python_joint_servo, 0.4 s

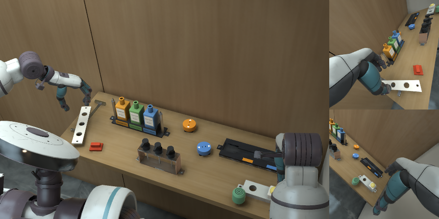R joints -7 66 99 118 95 -107 5, 357 -644 281, 1 0 -100, 100 0 1, 119, tips 21 -14 152, 30 130 154, 6 130 155. L joints 141 59 -95 113 103 -57 1, 698 153 138, -5 -3 -100, -60 80 0, 60, tips 21 -18 153, 34 -98 155, 9 -98 155. Torso joints 276. Camera -487 -535 1301, 70 19 -68, 20 -98 -7
right.servo_j([-0.118, 1.156, 1.724, 2.057, 1.658, -1.872, 0.079])
right.gripper.move(0.119)
right.move_thumb(0.021, -0.014, 0.152)
right.move_index(0.030, 0.130, 0.154)
right.move_middle(0.006, 0.130, 0.155)
left.servo_j([2.460, 1.026, -1.653, 1.971, 1.790, -0.998, 0.021])
left.gripper.move(0.060)
left.move_thumb(0.021, -0.018, 0.153)
left.move_index(0.034, -0.098, 0.155)
left.move_middle(0.009, -0.098, 0.155)
torso.move(0.276)

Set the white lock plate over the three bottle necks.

right.servo_j([-0.120, 1.151, 1.718, 2.060, 1.655, -1.867, 0.077])
left.servo_j([2.365, 0.980, -1.609, 1.866, 1.976, -1.078, -0.386])
left.gripper.move(0.059)
left.move_index(0.033, -0.098, 0.155)
torso.move(0.279)
